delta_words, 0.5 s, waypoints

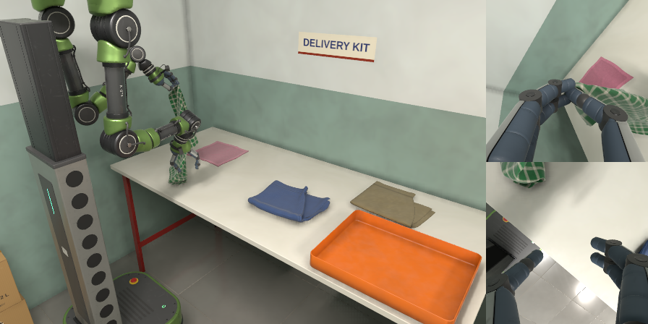R -267 746 1521, 17 97 19, 97 -20 16, 64, tips 0 -42 145, 12 40 147, -12 40 147. L -343 434 1822, 59 48 65, 13 74 -66, 0, tips 0 7 143, 12 2 145, -12 0 145. Base. Camera 1704, -1 43 90, 100 2 0

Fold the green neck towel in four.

R open 1t500500500i500500500m500500500 L right 19 up 88 near 1 tipaway 10 cw 1 tipright 7t500479488i500517489m500517490 B500500500
